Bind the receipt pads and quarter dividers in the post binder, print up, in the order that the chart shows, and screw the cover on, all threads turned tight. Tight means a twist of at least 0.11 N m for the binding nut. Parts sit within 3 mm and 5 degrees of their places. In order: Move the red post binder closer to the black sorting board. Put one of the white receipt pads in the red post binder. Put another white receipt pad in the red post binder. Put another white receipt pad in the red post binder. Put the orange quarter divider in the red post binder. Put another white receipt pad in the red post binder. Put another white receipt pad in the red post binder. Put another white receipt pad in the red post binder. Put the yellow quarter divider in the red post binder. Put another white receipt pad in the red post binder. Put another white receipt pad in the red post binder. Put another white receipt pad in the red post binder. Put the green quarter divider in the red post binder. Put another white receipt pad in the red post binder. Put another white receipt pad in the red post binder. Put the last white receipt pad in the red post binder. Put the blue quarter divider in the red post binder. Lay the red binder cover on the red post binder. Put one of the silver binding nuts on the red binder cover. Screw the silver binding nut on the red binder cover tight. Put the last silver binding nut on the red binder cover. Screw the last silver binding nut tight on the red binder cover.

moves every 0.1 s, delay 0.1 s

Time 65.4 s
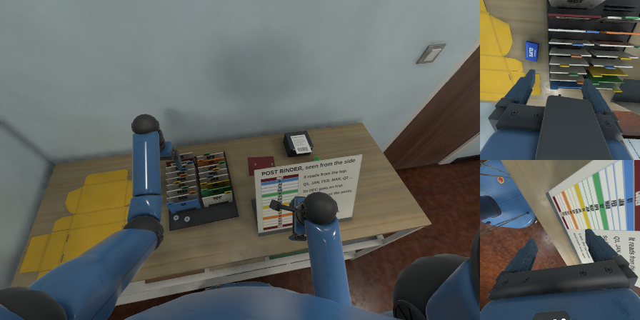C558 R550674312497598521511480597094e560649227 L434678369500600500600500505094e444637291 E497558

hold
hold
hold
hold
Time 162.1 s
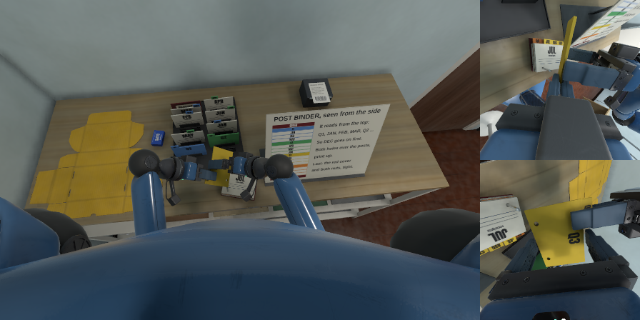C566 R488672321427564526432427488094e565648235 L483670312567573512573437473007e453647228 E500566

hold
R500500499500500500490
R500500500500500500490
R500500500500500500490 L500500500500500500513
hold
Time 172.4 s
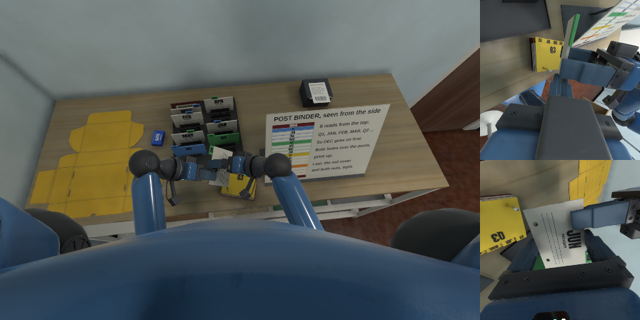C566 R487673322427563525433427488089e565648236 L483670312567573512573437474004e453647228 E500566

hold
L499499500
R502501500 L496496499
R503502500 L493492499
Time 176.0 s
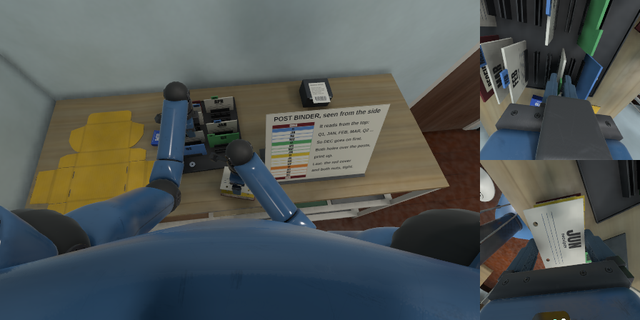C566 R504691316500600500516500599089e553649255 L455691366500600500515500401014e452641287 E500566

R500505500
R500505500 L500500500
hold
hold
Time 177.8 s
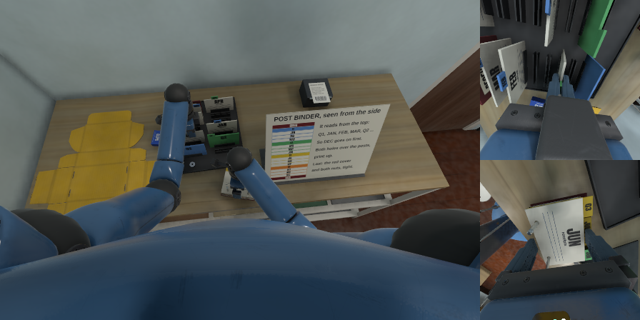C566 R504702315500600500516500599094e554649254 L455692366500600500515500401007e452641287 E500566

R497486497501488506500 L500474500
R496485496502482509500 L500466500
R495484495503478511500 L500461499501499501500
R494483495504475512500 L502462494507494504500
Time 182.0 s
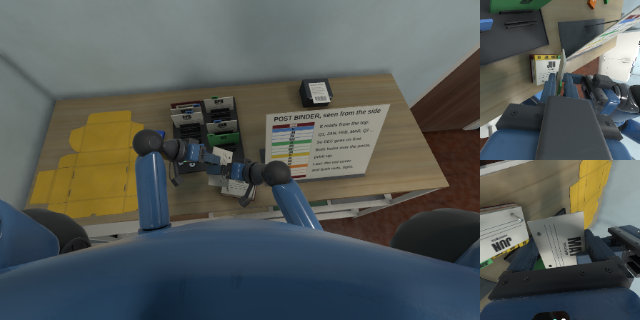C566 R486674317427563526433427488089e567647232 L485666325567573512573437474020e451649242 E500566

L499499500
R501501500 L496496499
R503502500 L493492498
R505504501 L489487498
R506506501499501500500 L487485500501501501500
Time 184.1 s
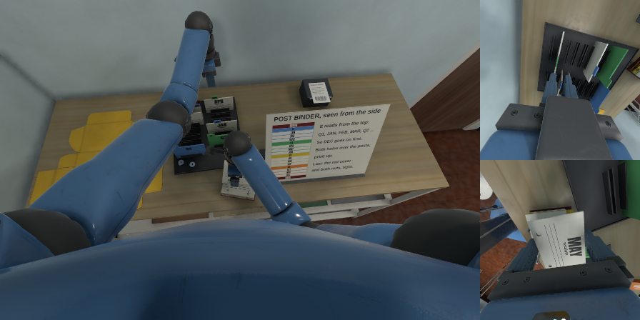C566 R500691323498600501511499599089e550648260 L477661406502600504517504402016e463607324 E500566

L499500503501501502500
hold
hold
R500499499
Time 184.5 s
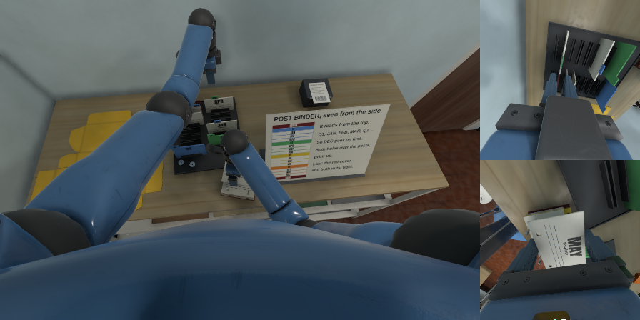C566 R501691323500600500516500599089e548648261 L476661408499600505514505401016e464602327 E500566

hold
hold
L500500500
R499500497
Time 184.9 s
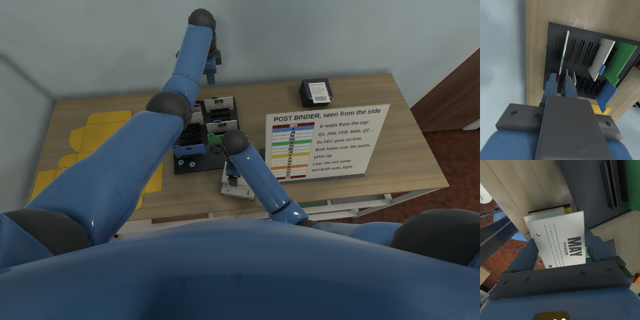C566 R501691323500600500516500599089e549648261 L476661408499600505514505401016e464602326 E500566

R498500491
R498499486500501500500
R498499486
R499501488
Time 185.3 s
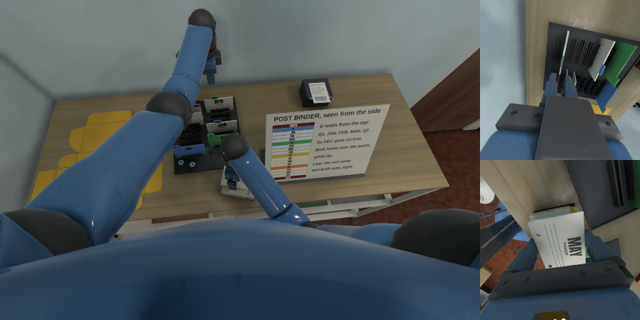C566 R500691319500600500516500599089e550648259 L476661408499600505514505401016e464602326 E500566

R499503493
R499504497
R500504499
R500505499
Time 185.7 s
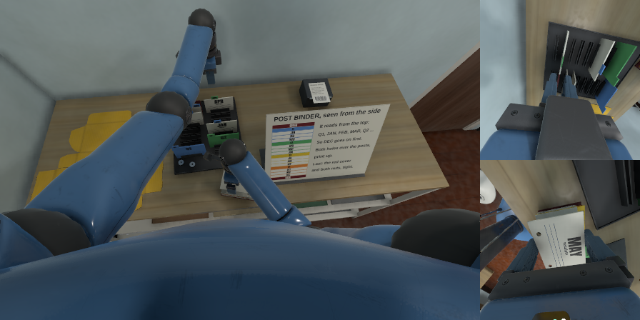C566 R499692316500600500516500599089e551648257 L476661408499600505514505401016e464602326 E500566

R500506499
R500504499
R500501500
hold
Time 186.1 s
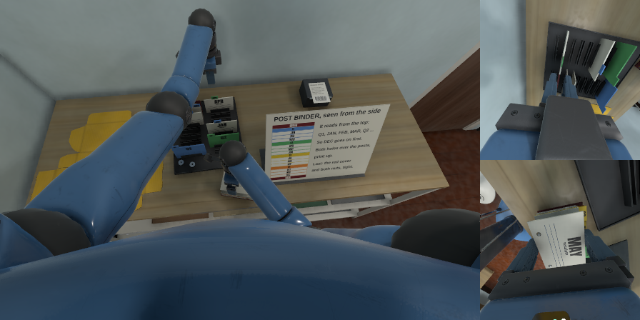C566 R499694316500600500516500599089e551648257 L476661408499600505514505401016e464602326 E500566

hold
R500509500
R500517500
R500519499
R500520500502500500510
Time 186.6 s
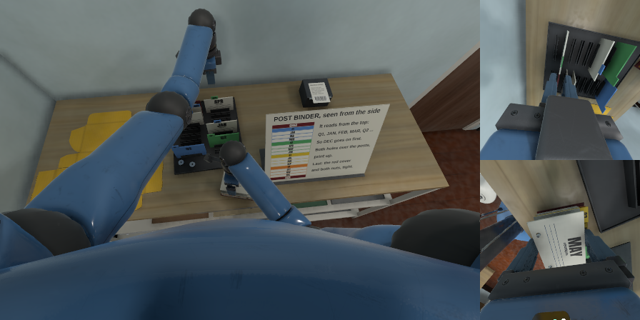C566 R499697317500600498516502599089e551648258 L476661409499600505514505401016e464602327 E500566

R500514500
hold
hold
R500498499
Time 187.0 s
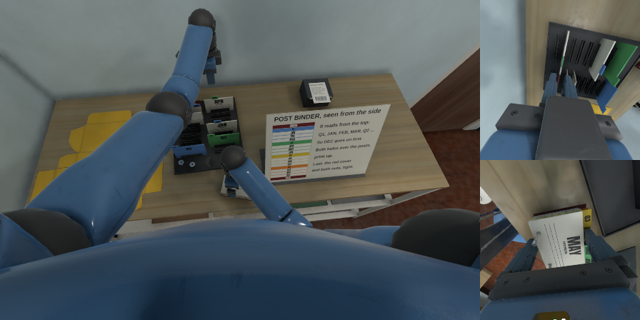C566 R499702316500600500516500599094e552649256 L476662408499600505514505401016e464602326 E500566

R500494500
R500489501500499500500
R501483502500492502500
R501479503501484504500
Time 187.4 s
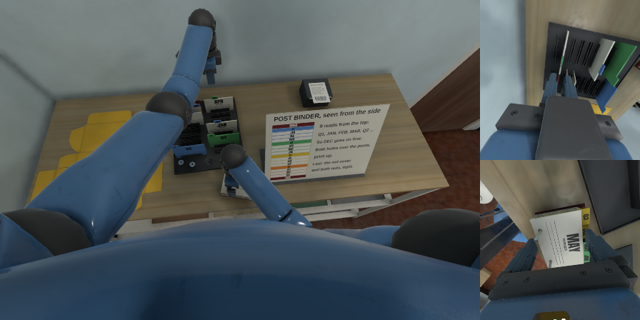C566 R499698316499600500514500599094e551649256 L476661408499600505514505401016e464602327 E500566

R501475504503479506500
R500471506505475508500
R499469508508471510500
R498468509511469511500
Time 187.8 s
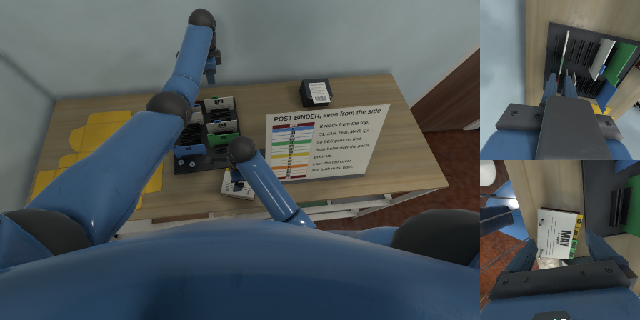C566 R499686319488599504480494598094e553649255 L476661408499600505514505401016e464602326 E500566

R497466511514468510500
R496465512516468510500
R495464512518468510500 L500500500
R495463512521468509500
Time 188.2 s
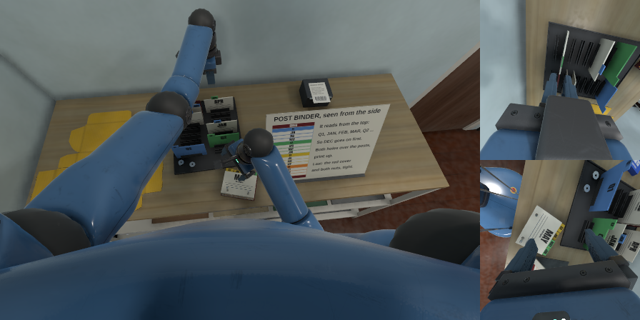C566 R498673323470595513444471577094e555649253 L476661408499600505514505401016e464602326 E500566

R494463512522469508500
R494464511523471507500
R494465511525472506500
R494467510526472505500
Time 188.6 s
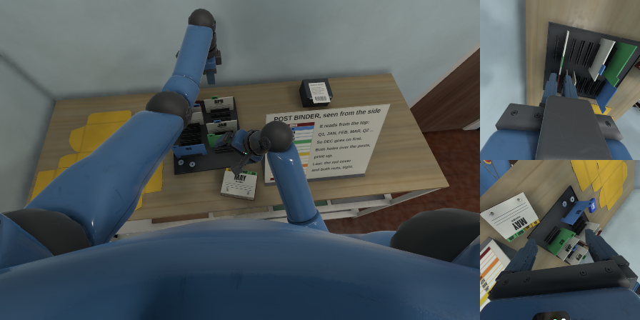C566 R495655329447581525422442523094e556649253 L476662408499600505514505401016e464602327 E500566

R494470508525475503500
R495476505521480502500
R497486502513488501500
hold
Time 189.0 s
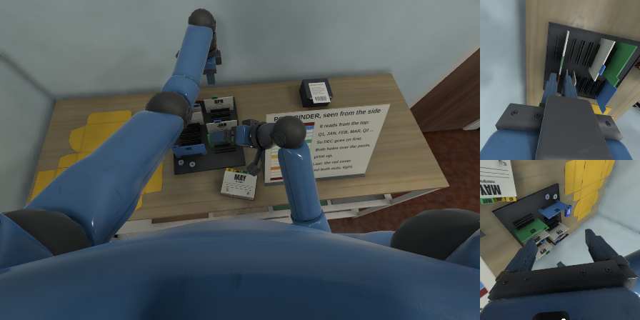C566 R493643332434569531425439476094e556649253 L476662408499600505514505401016e464602326 E500566

hold
hold
R500502500 L500502500
R500508500e500508500 L500508500e500509499
R500517500e500517501 L500516500e500519499
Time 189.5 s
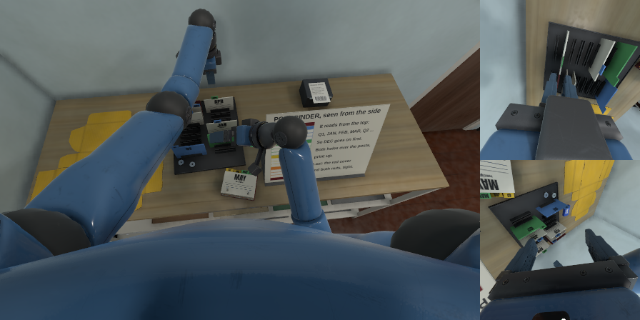C566 R493643332434568531425439474094e557649253 L476662408499600505514505401016e464602327 E500566

R500523500e500522500 L500523499e500523499
R500526500e501521497 L500526500e500521500
R500524500e501520498 L500524500e500520500
R500521500e500520500 L500520500e500520500
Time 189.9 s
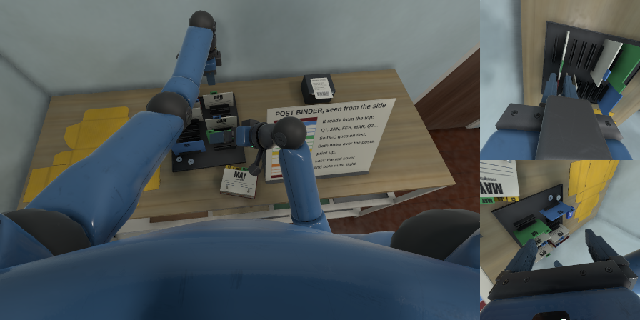C566 R493645332434568531425439474094e557649252 L476663408499600505514505401016e464602326 E500566

R500519500e500520501 L500519500e500521500
R501517499e499520502 L500517500e500521500
R500511500e498518504 L500511500e500519500
R500504500
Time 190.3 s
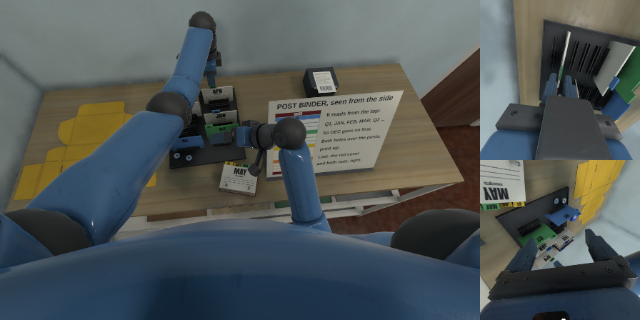C566 R493645332434568531425439474094e557650252 L476663408499600505514505401016e464603326 E500566

hold
hold
hold
hold
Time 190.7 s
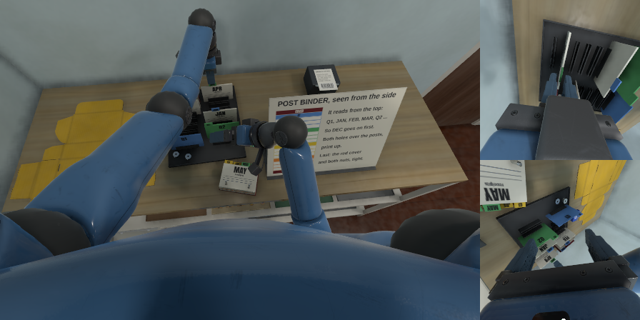C566 R493643332434568531425439474094e557649253 L476661408499600505514505401016e464602326 E500566

hold
hold
hold
hold
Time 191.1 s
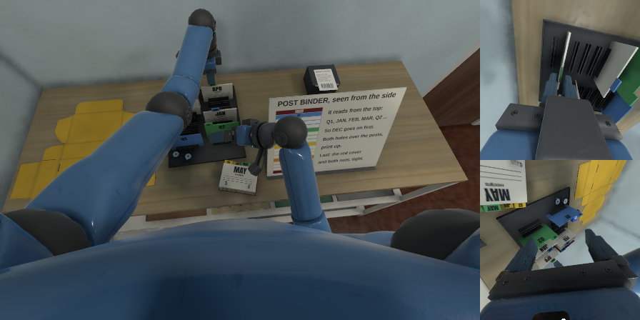C566 R493643332434568531425439474094e557649253 L476662408499600505514505401016e464602326 E500566

hold
L500502499
L500506499500500499500
L500512499
L500517500
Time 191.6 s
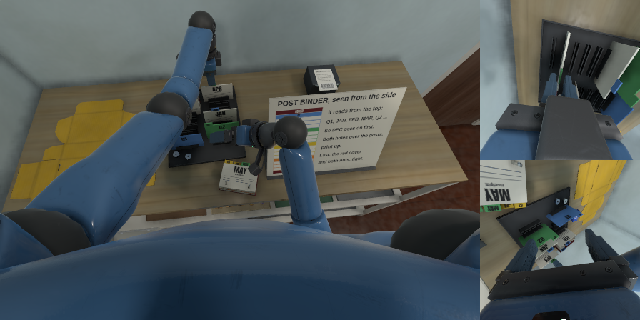C566 R493643332434568531425439474094e557649253 L476664408500600505514505401016e464603326 E500566

L500519500
L500518500
L500514498
L501508497501500500484
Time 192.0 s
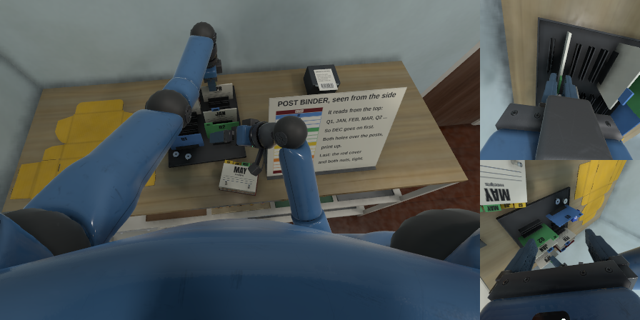C566 R493643332434568531425439474094e557649253 L476672408500600505514505401016e464601327 E500566

hold
L500500499
hold
hold
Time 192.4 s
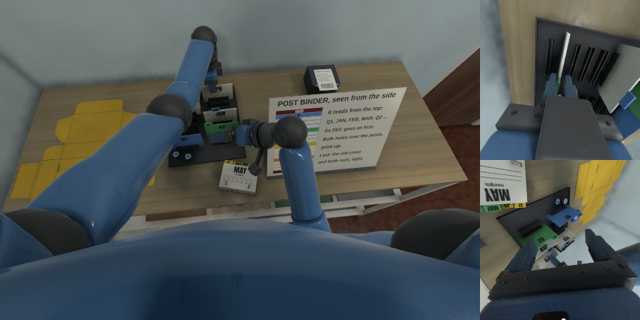C566 R493643332434568531425439474094e557649253 L477673407500600506514506401010e464604326 E500566

hold
L500500500
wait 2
R500498500 L500498500
R500491500e500492501 L500492500e500490501
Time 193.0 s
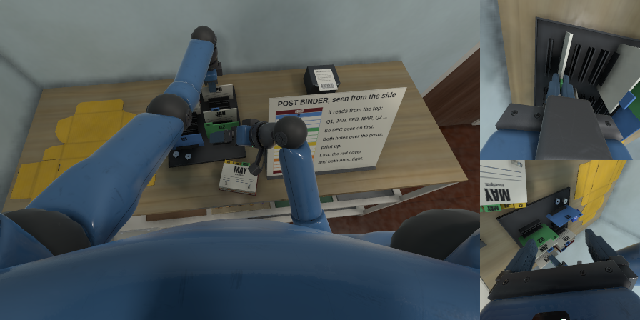C566 R493643332434568531425439474094e557649253 L476673407500600506515506401007e464603326 E500566

R500483500e500483500 L500483500e500481501
R500477499e500478501 L500476500e500478500
R500474499e499479503 L500473499e500481499
R500475499e499479503 L500475499e500481499
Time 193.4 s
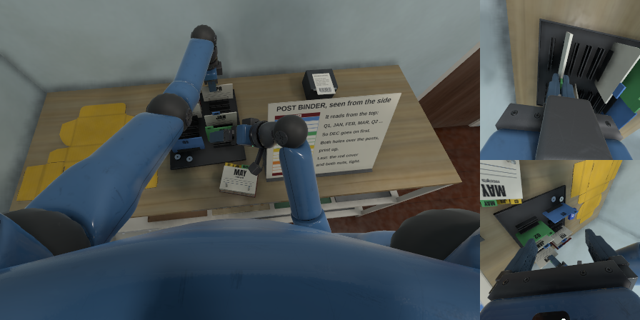C566 R493642332434568531425439474094e556650254 L476672407500600506514505401007e464604326 E500566

R500479500e500479501 L500479500e500479500
R500480500e500480500 L500480500e500478501
R500482500e501480498 L500482500e500478501
R500488500e502482496 L500488499e500479501
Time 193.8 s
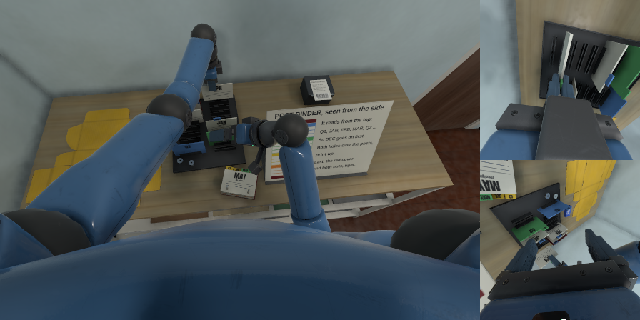C566 R493641332434568531425439474094e556650254 L477672407500600506514505401007e464605326 E500566

R500496499
hold
hold
hold
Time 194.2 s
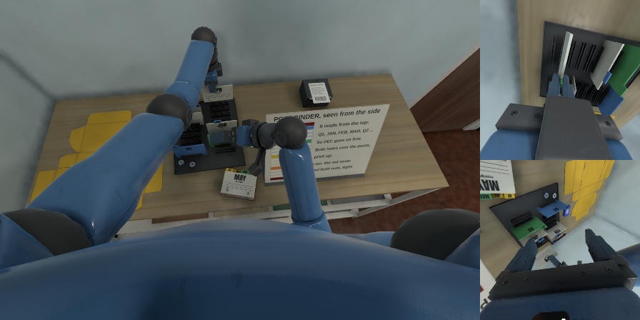C566 R493643332434568531425439474094e557649253 L477673407500600506514506401007e464603326 E500566

hold
R501502499499500501500 L501495494502491500500
R502504497498501501500 L502491488505483499500
R502505495498501501500 L503490483506480499500
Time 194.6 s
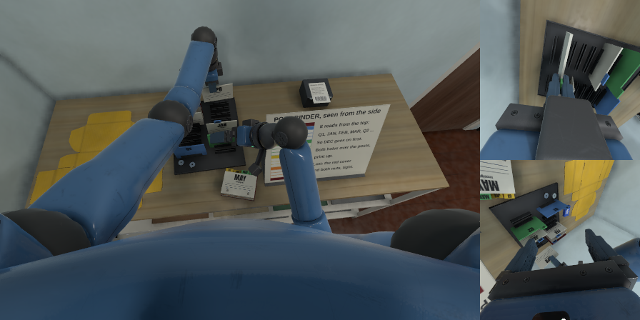C566 R494644332434568530425438475094e557649252 L477672405499600508523508403007e464607323 E500566

R503506495497502502500 L502487479508477498500
R504509495497502502500 L502485476510474497500
R504510495497502502500 L500485472512473497500
R504511494496502502500 L498484468516474497500
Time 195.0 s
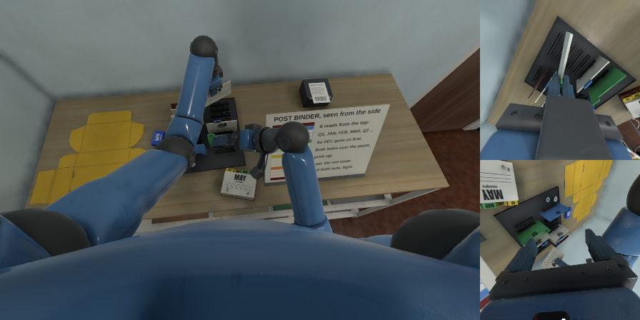C566 R495647330433568529426436479094e558649249 L478666396498598521557519420007e463624310 E500566

R504511493496502503500 L496483464518474496500
R503512492496503503500 L493483454517471493500
R504515492495503503500 L493486444514469487500
R503515493495502504500 L495494436506470480500
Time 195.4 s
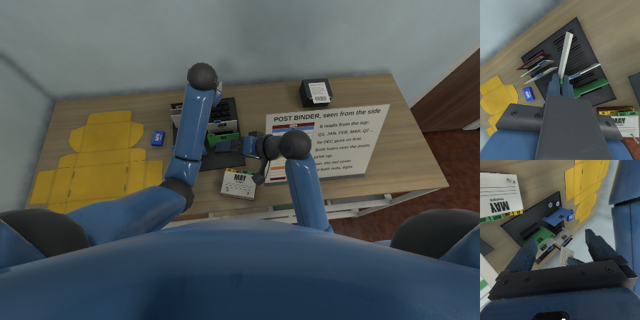C566 R496653327431567527429431487094e560649243 L475659378493590543586528457007e461640287 E500566

R502515493496502504500 L499503432498474473500
R499514494498502505500 L505511431492482468500
R497513495499501505500 L510515431488491465500
R495512497500499504500 L514517430486503465500
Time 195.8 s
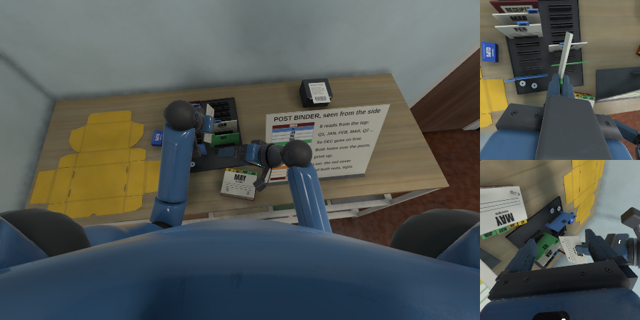C566 R497660324427563526433426492094e562648237 L476661349516590540598487488007e454648261 E500566

R493512498502499503500 L516517431487513467500
R491515500503499499500 L515514438490518471500
R489516502503499496500 L512510449493518477500
R490512504 L507505471497511487500
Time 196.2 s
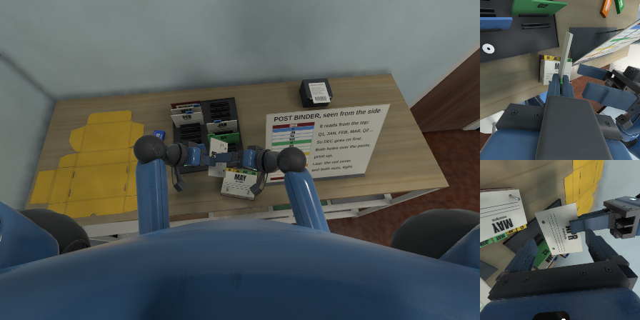C566 R494665324425561526435425489094e563648235 L482667324557580520582447480007e451649237 E500566

R493508503500500499500 L503502491499504495500
R496504502
hold
hold
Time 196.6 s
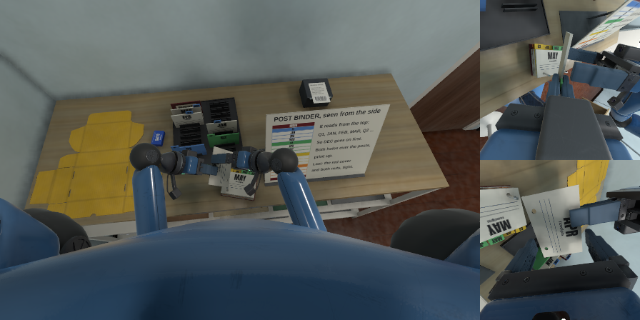C566 R491669325427563526433427488094e563648236 L483669316568573512573437474007e453648232 E500566

hold
hold
hold
R499502501500500499500
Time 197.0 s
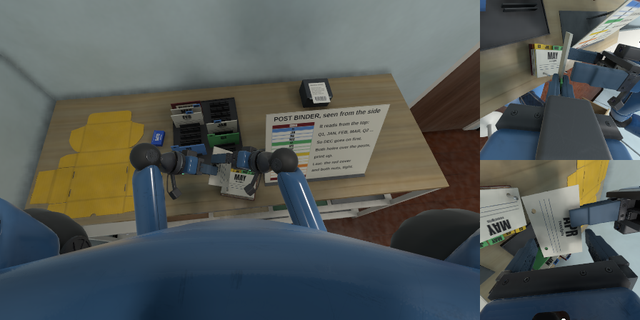C566 R491669325427563527433427488094e563648237 L483669316568573512573437474007e453648233 E500566

R497504501499500498500
R494506502
R492507503500499500460
R495504502500499500460
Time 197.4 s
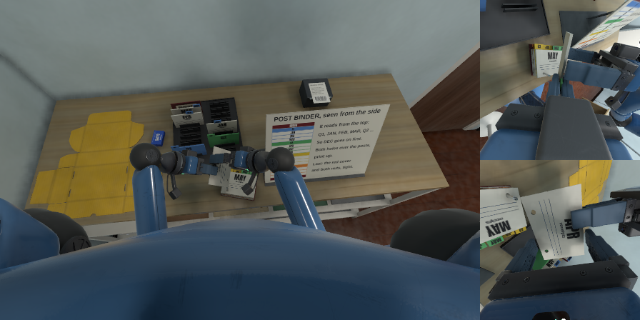C566 R489671325428564526432428489094e563648238 L483669316568573512573437474007e452648233 E500566

R499501500500500500460
hold
R500500499500500500490
R500500500500500500490
R500500500500500500490 L500500500500500500513
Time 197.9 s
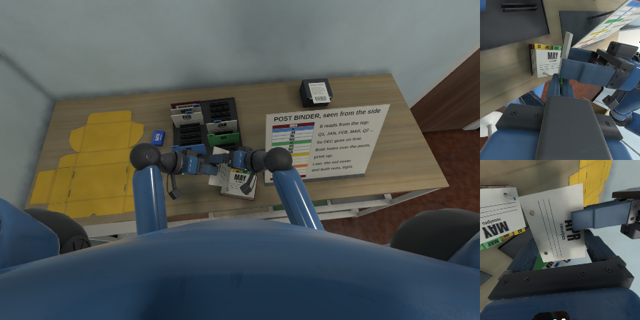C566 R488672326427564526432428488089e563649239 L483669316568573512573437473007e452648233 E500566

hold
hold
L500499500
hold
hold
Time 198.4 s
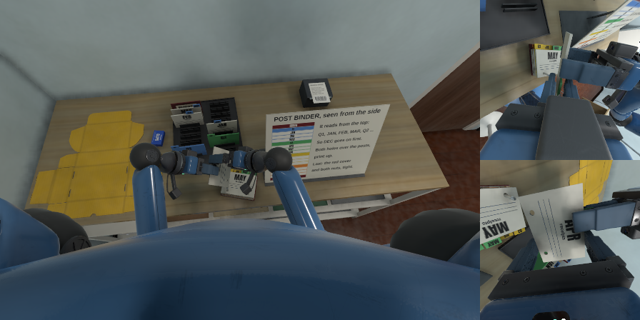C566 R488672326428564526432428489089e563649239 L483669316568573512573437473020e452648233 E500566

L499499500
R501501500 L496496499
R503502500 L492492499
R504504501 L488488498
R506506501498502500500 L486485499
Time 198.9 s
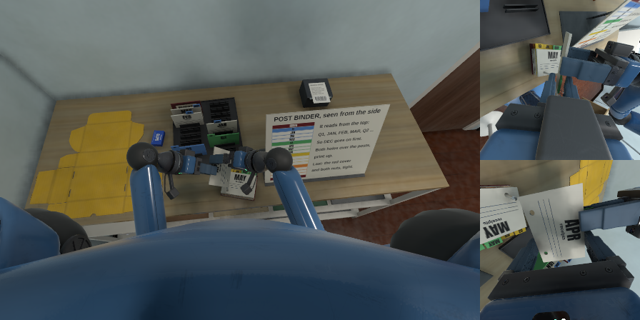C566 R489672326427564526432428488089e563649238 L482667316568573512573437473020e453648233 E500566

R507510501492508498500 L488485508504503500500
R508513501485516496500 L491489518508506501495
R509515501479523495500 L495495525510510504500
R509515501477527493500 L498501530511514508500
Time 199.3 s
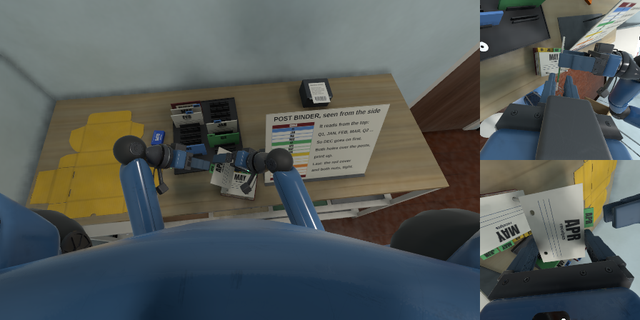C566 R491677326433569526430429506089e563649239 L476661319568572513572439466020e453649240 E500566

R509515501477529492500 L501508533512519513500
R509514500477530491500 L503515534511522517500
R509513498478530490500 L504519535510523520500
R508512498480531489500 L504521535509524522500
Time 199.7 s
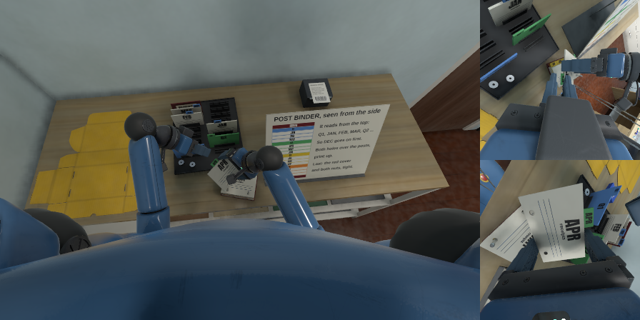C566 R496683326453585524437449558089e561649244 L477664333557582509567460438015e450649256 E500566

R508511497481532489500 L504521535508526523500
R507509496483532489500 L503521534506526523500
R506507495484533488500 L502520533505525522500
R505506495485533488500 L501518531503523520500
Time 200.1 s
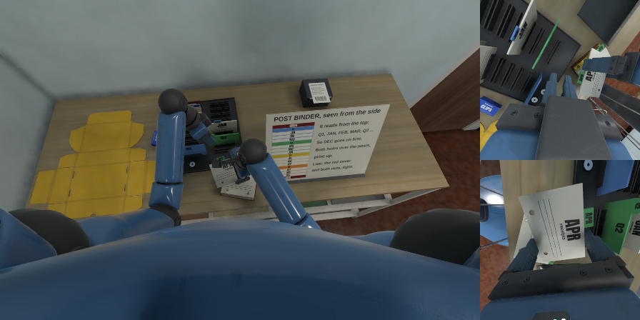C566 R499688325478597514468479593089e556649252 L478674349528596502546488412015e454645273 E500566

R503504496488530490500 L500515526502521518500
R502503496491525491500 L500512520501517514500
R501501497495515495500 L500506511501509508500
hold
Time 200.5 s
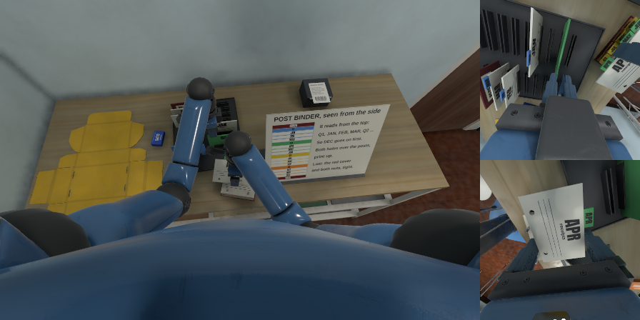C566 R501691323498600501511499599089e549648260 L479681360502600499517499401015e460641285 E500566

R500499499500500500500
hold
L500500500500500500500
hold
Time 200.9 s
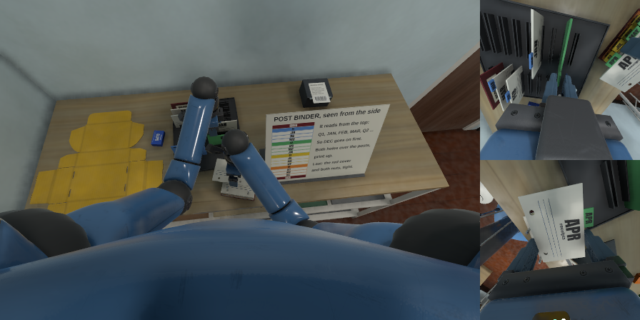C566 R501691323500600500515500599089e549648261 L479681362500600500515500401015e460640286 E500566

L500500500
R500500500
hold
hold
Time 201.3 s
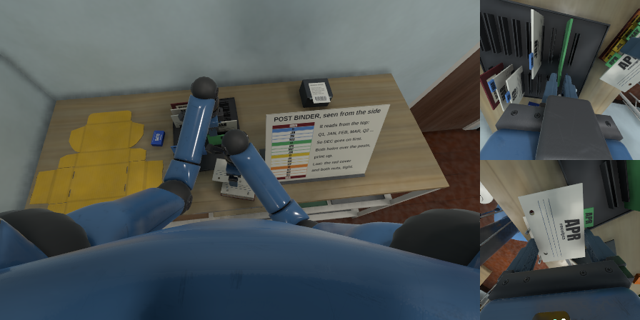C566 R501691323500600500515500599089e549648261 L478681361500600500515500401015e460640286 E500566

R507500492 L501503500
R515500484 L501506500
R517500482499500500500 L501512499500500499500
R514500485 L501517499
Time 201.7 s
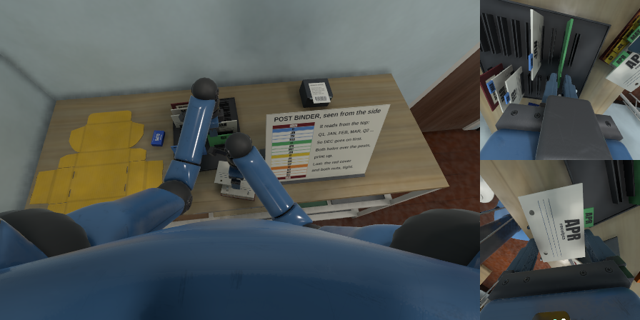C566 R503691321500600500515500599089e552648257 L479682362500600500515500401015e460640285 E500566

R509501490 L500519500
R505502494 L499519500
R502504498 L499514500
R501505500 L500508500500500500485
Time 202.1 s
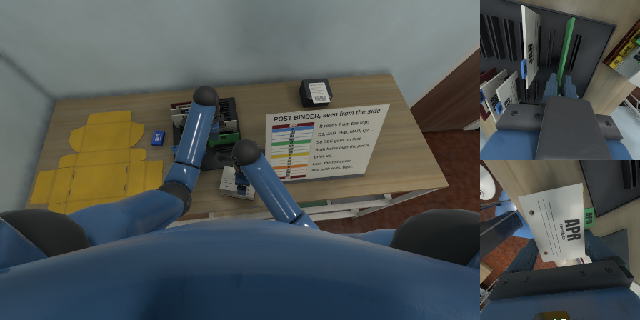C566 R508691315499600499515501599089e555649253 L479691362500600500515500401015e460641285 E500566

R500505500
R500505500
hold
L500500499
